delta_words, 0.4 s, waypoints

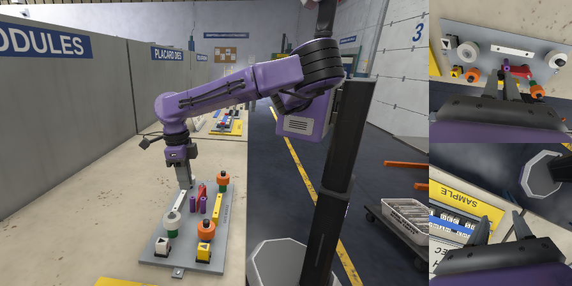R 225 275 1352, 0 100 0, 46 0 -89, 50. L -76 323 539, 15 99 -1, 15 -1 99, 16. Base. Camera 1307, 1 35 94, 100 -2 0

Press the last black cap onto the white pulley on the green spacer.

R right 0 L left 28 down 10 near 76 tipaway 0 close 16 B500500500
